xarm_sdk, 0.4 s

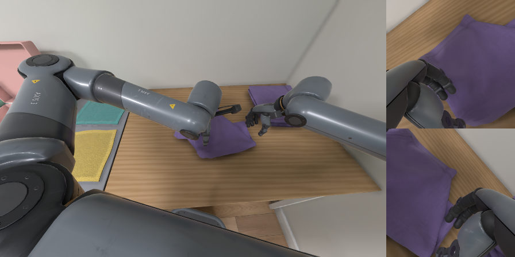R 503 -153 100, -17 -9 -98, 80 57 -19, 43, tips 17 17 123, 26 77 125, 6 77 124, -15 77 121. L 404 49 100, -29 -16 -94, -84 -43 33, 43, tips 17 -17 124, 26 -76 124, 6 -77 124, -15 -77 121. Base. Head 14 52. Camera 123 18 518, 60 15 -79, 24 -97 0
right.set_servo_cartesian([502.9, -152.6, 100.0, -168.9, -1.3, 124.9])
right.set_gripper_position(383)
right.move_thumb(17.0, 17.0, 123.2)
right.move_index(26.2, 76.6, 124.6)
right.move_middle(5.6, 76.9, 124.4)
right.move_ring(-15.2, 76.7, 121.0)
left.set_servo_cartesian([403.7, 49.3, 100.1, 160.5, -0.6, -62.7])
left.set_gripper_position(380)
left.move_thumb(17.0, -17.3, 123.5)
left.move_index(26.2, -76.5, 124.5)
left.move_middle(5.6, -76.9, 124.5)
left.move_ring(-15.3, -77.1, 121.0)
base.move(0.0, 0.0, 0.0)
head.move(14.0, 52.1)

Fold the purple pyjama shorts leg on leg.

right.set_servo_cartesian([506.5, -157.1, 117.7, -170.8, -1.6, 132.2])
right.set_gripper_position(388)
right.move_index(26.1, 76.4, 124.6)
right.move_middle(5.6, 76.7, 124.3)
right.move_ring(-15.1, 76.5, 121.0)
left.set_servo_cartesian([417.4, 71.1, 119.2, 163.6, -1.7, -73.1])
left.set_gripper_position(384)
left.move_thumb(17.0, -16.6, 123.6)
left.move_index(26.1, -76.3, 124.5)
left.move_middle(5.6, -77.1, 124.4)
left.move_ring(-15.1, -77.0, 121.1)
head.move(14.1, 52.1)
